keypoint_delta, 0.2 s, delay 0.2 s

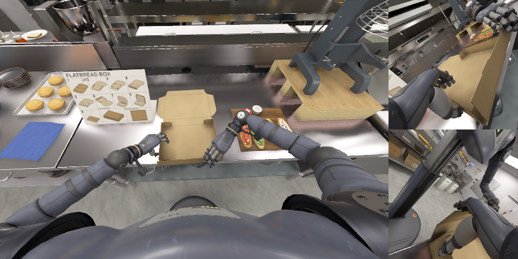R 105 607 233, -33 91 -24, -55 -40 -73, 96, tips 16 -16 122, 21 105 124, 4 107 125, -12 108 121, -28 104 102. L -162 615 291, 26 93 25, -55 36 -75, 61, tips 13 -7 124, 21 -83 125, 4 -83 125, -13 -84 121, -28 -85 110. Base. Head -4 57. Camera 675, 0 84 55, 100 0 0

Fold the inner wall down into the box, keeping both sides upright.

R495499514508500475473496530t493508501i500500499m500500500r500499500l500501500 L502500505511495511495505488t509491500i500500501m500500500r500500500l500500500 B500500500
